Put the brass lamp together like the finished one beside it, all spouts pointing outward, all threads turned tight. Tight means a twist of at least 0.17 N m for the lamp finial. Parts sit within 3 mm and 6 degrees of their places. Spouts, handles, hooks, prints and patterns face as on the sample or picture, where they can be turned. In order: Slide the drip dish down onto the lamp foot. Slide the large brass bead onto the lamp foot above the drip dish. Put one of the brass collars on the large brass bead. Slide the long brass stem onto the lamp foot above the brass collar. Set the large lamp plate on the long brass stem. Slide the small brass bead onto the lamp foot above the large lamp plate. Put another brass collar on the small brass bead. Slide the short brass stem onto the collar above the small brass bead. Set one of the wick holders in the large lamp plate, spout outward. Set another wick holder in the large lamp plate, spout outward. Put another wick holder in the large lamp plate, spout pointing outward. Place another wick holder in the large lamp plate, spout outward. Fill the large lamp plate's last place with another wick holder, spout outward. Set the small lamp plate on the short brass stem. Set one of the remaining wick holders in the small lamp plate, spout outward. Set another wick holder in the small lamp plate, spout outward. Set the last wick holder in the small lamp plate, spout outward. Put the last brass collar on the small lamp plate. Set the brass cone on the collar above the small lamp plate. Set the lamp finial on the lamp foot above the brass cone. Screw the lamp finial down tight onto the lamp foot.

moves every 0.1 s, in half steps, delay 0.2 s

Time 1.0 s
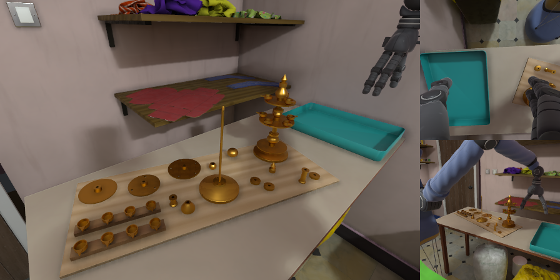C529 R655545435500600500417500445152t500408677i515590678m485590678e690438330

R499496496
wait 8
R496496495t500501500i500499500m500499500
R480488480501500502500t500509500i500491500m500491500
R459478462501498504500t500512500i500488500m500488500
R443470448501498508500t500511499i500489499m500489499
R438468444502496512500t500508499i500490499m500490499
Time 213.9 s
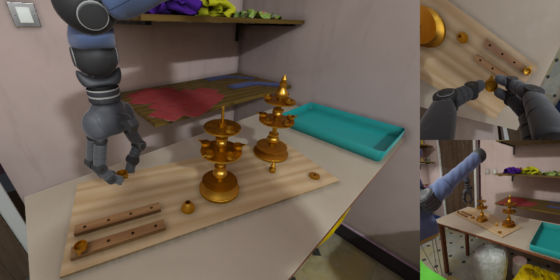C529 R454576355500600500451500413018t500479677i515520678m485520678e559444360

R573430538501434497500e575448484
R572430540499432498500e578468500
R570430541499432498500e578476504
R568430542501434497500e577486509
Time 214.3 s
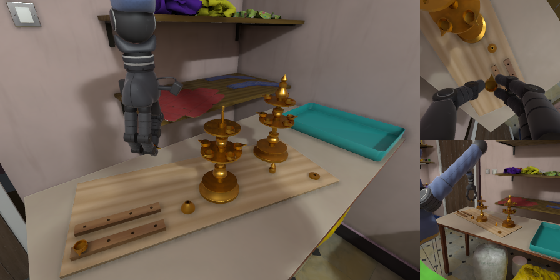C529 R471562363500600500499500400018t500479677i515520678m485520678e578433358

R570432543502436499500e575486503
R576438541501440497500e579494508
R579440538501442497500e577490502
R585450536501446497500e580496505
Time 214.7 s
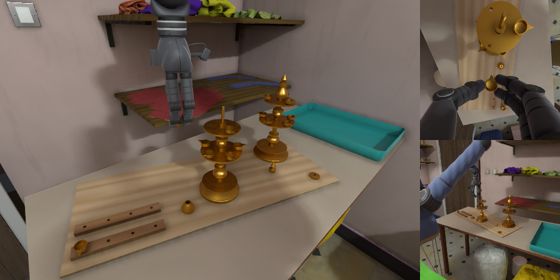C529 R487547373499600500547500412018t500479677i515520678m485520678e597429358

R591458534501454497500e584506508
R592472531501464497500
R586484527499474498500
R566504519
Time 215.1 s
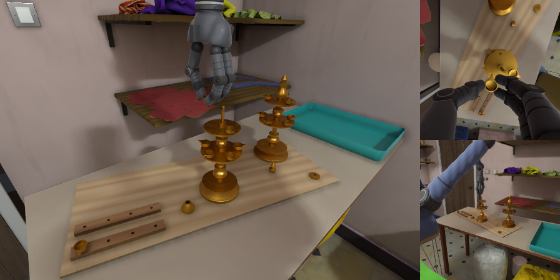C529 R507538381499600500577501436018t500479677i515520678m485520678e616429359

R544520510
R520518503501500497500
R504506499
R499498496
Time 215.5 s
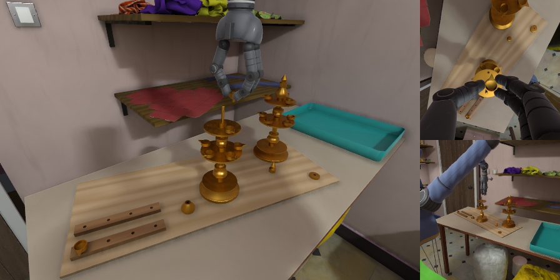C529 R520540385499600500582500442018t500479677i515520678m485520678e626431360

hold
hold
hold
R491520503500502500500e487510511
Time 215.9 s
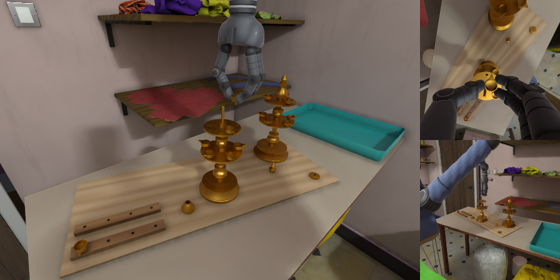C529 R520540385500600500582500443018t500479677i515520678m485520678e626431360

R484542508500506500500e478520521
R486548507
R492542503
R499532496
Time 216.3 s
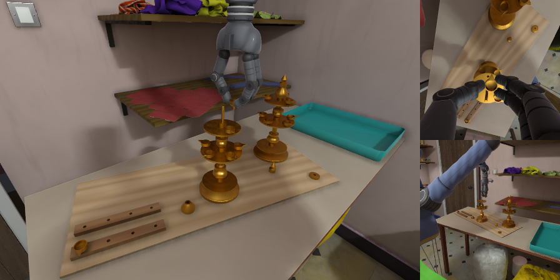C529 R518546387500600500580500440018t500479677i515520678m485520678e622434363

R501520496e504528524
R499512496e505532526
R499508498e504530522
R499506498e503520516
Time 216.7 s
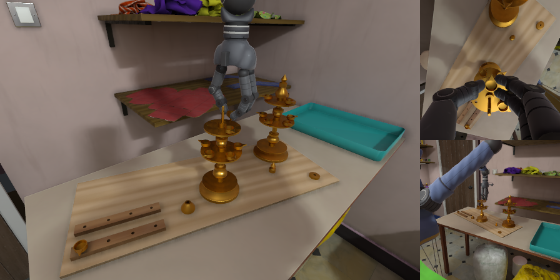C529 R518553387500600500580500440018t500479677i515520678m485520678e622439367

R499504496
Ri500495498m500497500
hold
hold
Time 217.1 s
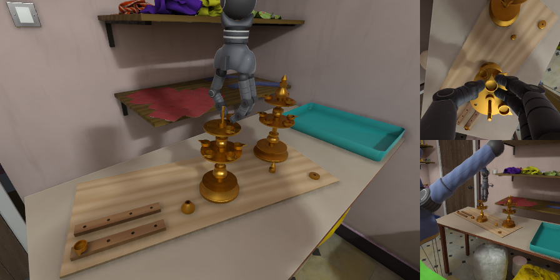C529 R517555387500600500580500440018t500479677i515520678m485520678e622441369

hold
hold
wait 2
R499500496
R499502496
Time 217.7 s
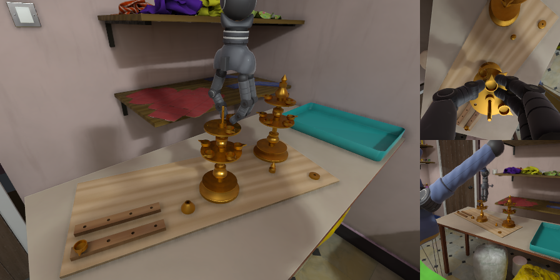C529 R517555387500600500580500440018t500479677i515519678m485520678e622441369

hold
hold
hold
R501498496t500503499i500498499m500498499
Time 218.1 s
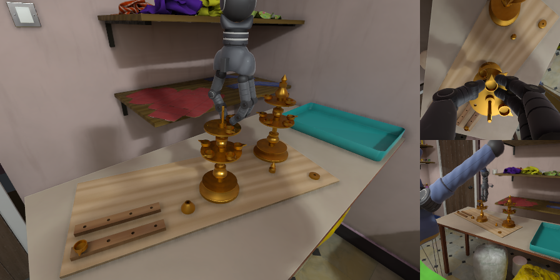C529 R517556387500600500580500440018t500479677i515519678m485520678e622441369

Rt500499500i500499500m500499500
Rt500498500i500501500m500502500
Rt500497500i500503500m500503500
Rt500497500i500504500m500505500
Rt500497500i500504500
